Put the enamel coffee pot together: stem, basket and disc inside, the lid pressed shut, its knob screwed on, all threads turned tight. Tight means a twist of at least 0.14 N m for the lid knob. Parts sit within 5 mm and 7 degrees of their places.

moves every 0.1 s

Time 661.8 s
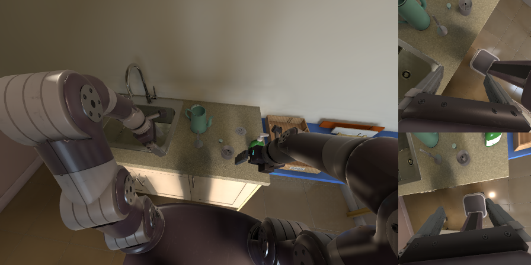C552 R546633316482595525597522488094e549534249 L459639341531595506523499403094e452536288

R500499499 L500499499
B504502499
B515507496
R500500501 B530513493
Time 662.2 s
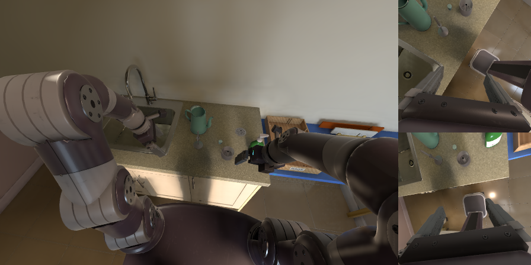C551 R546633317481595526597522488094e549534251 L458638342531595507523500403094e451536289

B542518490
B550521488
B552523487
L500500500 B550522488
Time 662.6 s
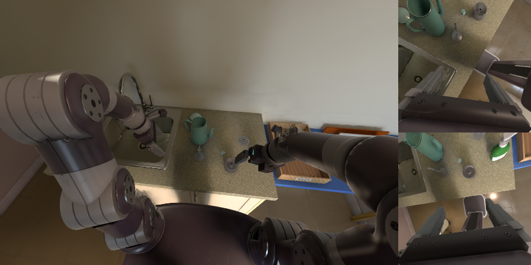C552 R546633316482595524597522488094e550533246 L459639341531595506523498403094e453536284

B541518490
B529512493
B513506496
hold
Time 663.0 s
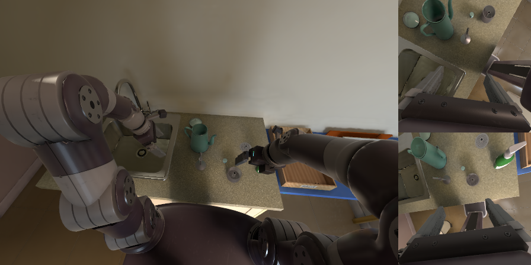C552 R547633314482595524597522488094e550534246 L459639340531595506523498403094e452536285

hold
hold
hold
R499501505
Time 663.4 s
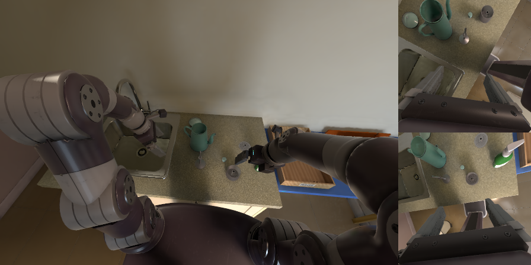C552 R546633316482595525597522488094e549534250 L459639342531595506523499403094e451536289

hold
hold
hold
hold
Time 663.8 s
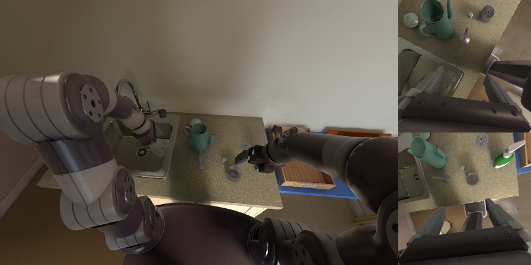C552 R546633316482595525597522488094e549534249 L459639341531595506523499403094e452536288

R500502499 L500502499
R500509500e500509500 L500509500e500509500
R500516500e500518499 L500516500e500518499
R500522500e500523500 L500522499e500523500
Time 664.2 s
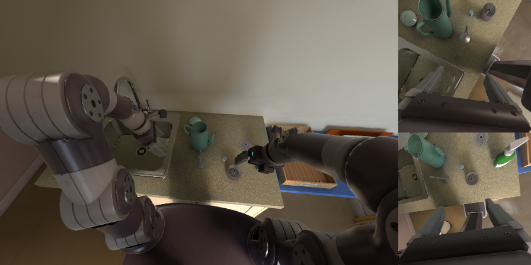C552 R546633316482595525597522488094e549532249 L459639341531595506523499403094e452535288

R500527500e501522505 L500526499e499523504
R501525499e501522504 L501525499e499522503
R501521499e500521500 L501522500e500522501
R500521499e500521500 L500521500e500522500
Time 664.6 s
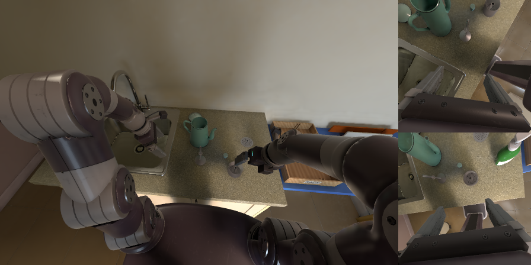C552 R546635316482595525597522488094e549532251 L459641341531595506523499403094e451536290

R500521499e500522500 L500520499e500521500
R500519500e500521499 L500519499e500520499
R500519500e500521499 L500519499e500521499
R500520499e500521499 L500520500e500522499
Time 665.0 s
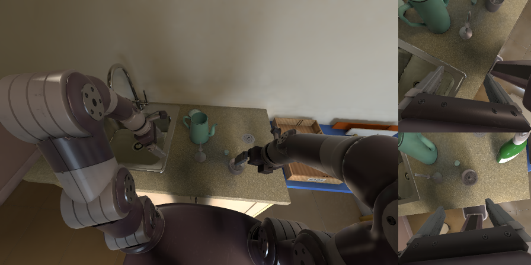C552 R546635316482595525597522488094e549532251 L459640341531595506523499403094e451536290

R500520499e500522499 L500520500e500522499
R500517499e499522497 L500517499e501521497
R500511500e499518495 L500511499e501516496
hold
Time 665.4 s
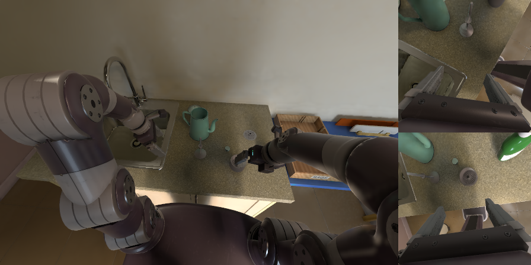C552 R546633316482595525597522488094e549533249 L459639341531595506523499403094e452536288

hold
hold
hold
hold
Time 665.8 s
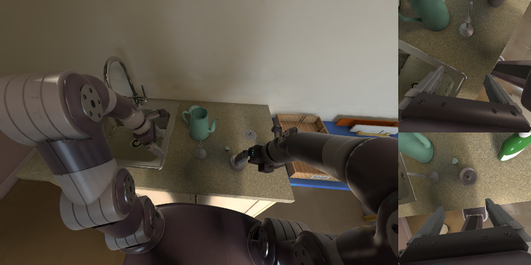C552 R546633316482595525597522488094e549534249 L459639341531595506523499403094e452536288

L505499501500499499466
L511499502501498497500
R501500499 L520498505502497494500
L529496508503496491500
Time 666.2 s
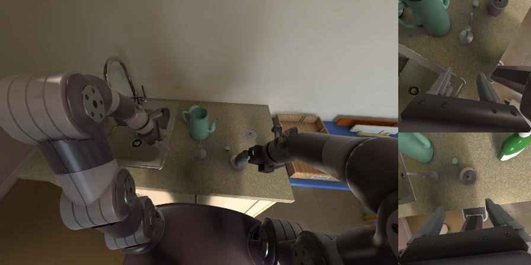C552 R546633316482595525597522488094e549534249 L465638343536593509526499404060e452536289

L539495511504494489500
L546494512505493486500
L549494513506492485500
L548493513506492485500
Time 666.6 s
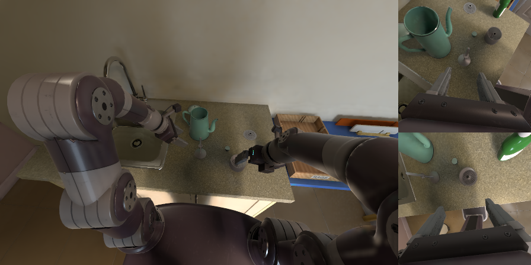C552 R546633316482595525597522488094e549534249 L484637349551584520536500407060e455537290

L542493512505493487500
L534494510505494489500
L524496507504496492500
L514497504503497495500
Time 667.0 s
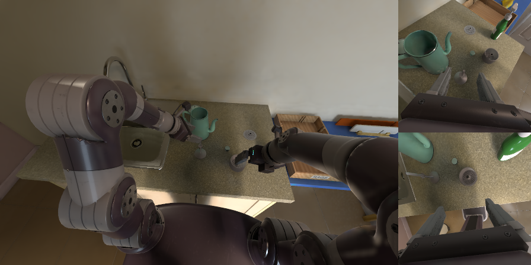C552 R546633316482595525597522488094e549534249 L496635352559575528543500410060e458538291

L507498502
hold
hold
L500499499
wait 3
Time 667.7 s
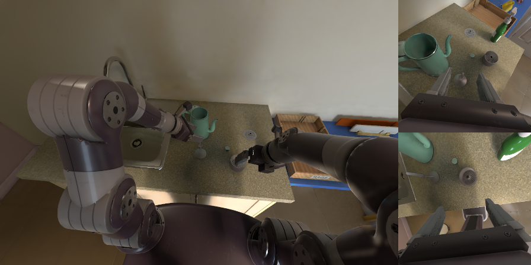C552 R546633316482595525597522488094e549534249 L497635353560574530544500410060e458539291

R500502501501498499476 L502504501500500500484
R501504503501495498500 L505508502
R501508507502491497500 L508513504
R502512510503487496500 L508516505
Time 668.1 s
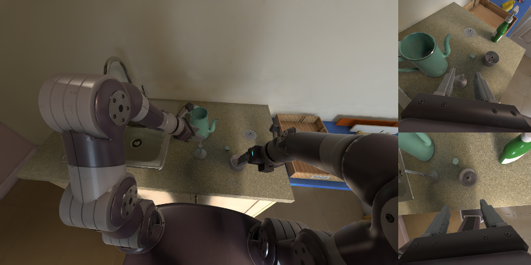C552 R547635318482595525598519495070e550534253 L499638354560574529544500410044e459540294

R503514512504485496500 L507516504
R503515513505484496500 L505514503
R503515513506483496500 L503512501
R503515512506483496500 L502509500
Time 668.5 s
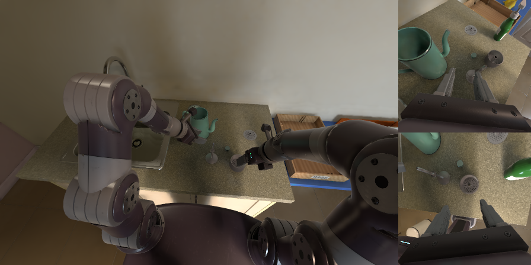C552 R548642323481595527597514519070e551535262 L502644355560574529544500410044e461544300

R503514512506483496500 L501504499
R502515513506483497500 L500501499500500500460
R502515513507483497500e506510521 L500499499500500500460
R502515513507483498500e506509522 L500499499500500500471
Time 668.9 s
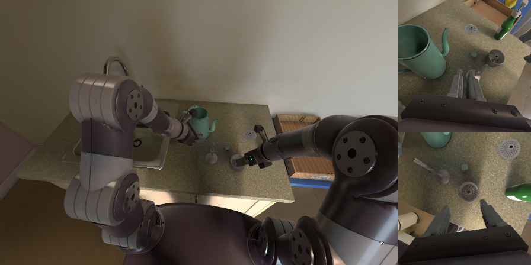C552 R549649329479593530590507544070e553539271 L502646355560574529544500410000e461544301

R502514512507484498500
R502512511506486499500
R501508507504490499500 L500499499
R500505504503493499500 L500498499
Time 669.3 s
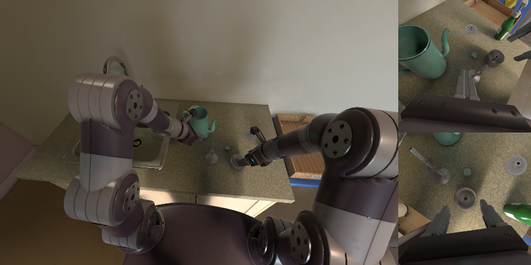C552 R549654333474591532579501561070e555543278 L502645355560575529544500410000e461544300

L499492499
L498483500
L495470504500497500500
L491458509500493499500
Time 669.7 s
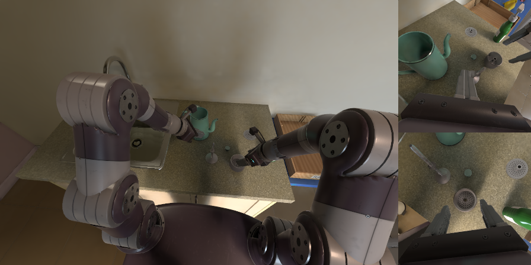C552 R549654334473591532577500563070e556544278 L501639356559574530545500411000e460541296

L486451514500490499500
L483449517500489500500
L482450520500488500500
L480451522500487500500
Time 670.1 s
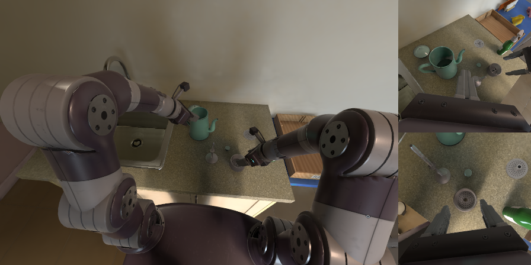C552 R549654334473591533577500563070e556544278 L494618364554574539559500419000e458535284

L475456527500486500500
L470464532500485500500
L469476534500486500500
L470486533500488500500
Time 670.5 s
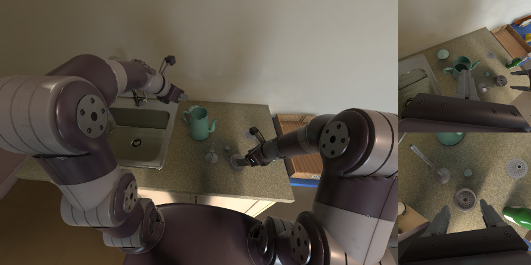C552 R549654334473591533577500563070e556544278 L483603377545574549574500433000e456534283

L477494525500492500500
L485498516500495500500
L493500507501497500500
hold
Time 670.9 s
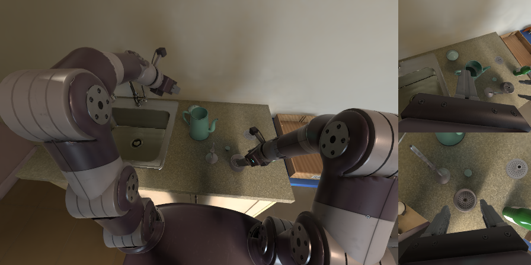C552 R549654334473591533577500563070e556544278 L476602384541574553579500439000e455535288

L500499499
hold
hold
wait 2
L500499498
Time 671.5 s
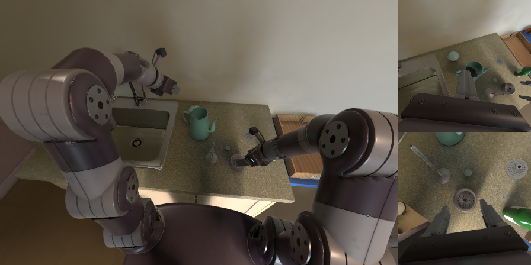C552 R549654334473591533577500563070e556544278 L476602384541574553579500439000e455535288

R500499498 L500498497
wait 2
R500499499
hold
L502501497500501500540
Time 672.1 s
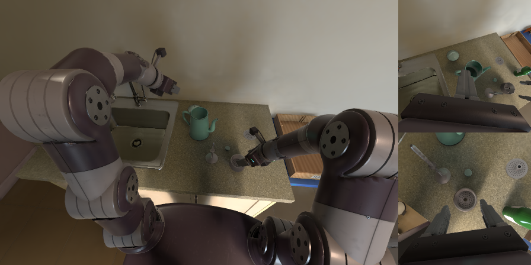C552 R549654334473591533577500563070e556544278 L476601384541574553579500439000e455535288

L505504493500502500540
L511510487500505500540
L519516479500509500526
L526522471500512500500
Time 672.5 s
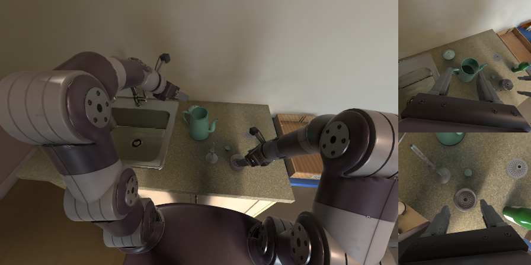C552 R549654334473591533577500563070e556544278 L480606379544574550575500434059e456535286

L531527466500514500500
L533530464500515500500
L533530463500516500500
L533530463499516500500
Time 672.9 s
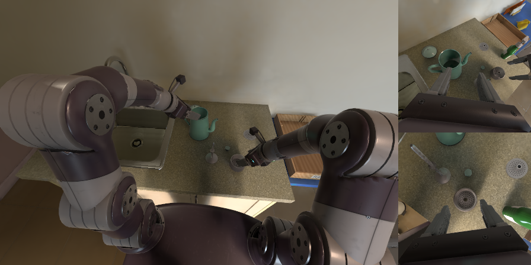C552 R549654334473591533577500563070e556544278 L494618365554574540559501420059e458535285

L533530462499516500500
L531529464500516499500
L528526468500514499500
L522520474500511500500
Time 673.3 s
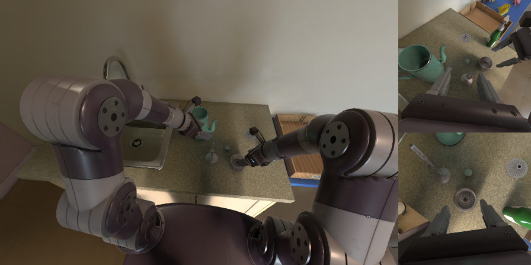C552 R549654334473591533577500563070e555544278 L507630351561574527541500409059e461537288

L514513482500508500500
L507507490
hold
hold
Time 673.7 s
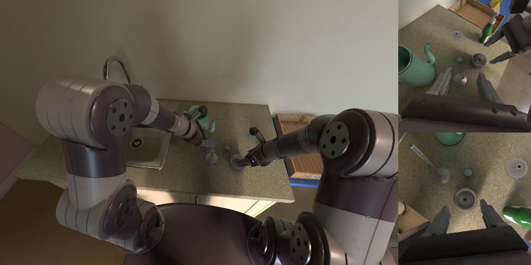C552 R549654334473591533577500563070e555544278 L511634346563574523534500406059e462538289

L500499499
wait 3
L503503500500501500484
L506508502
L509513503
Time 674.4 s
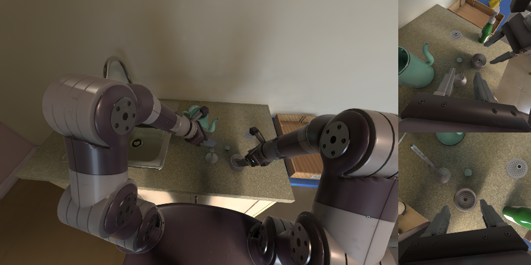C552 R549654334473591533577500563070e556544278 L512636346563574522533500406043e463539291

L510516504
L508516503
L506514502
L504511501
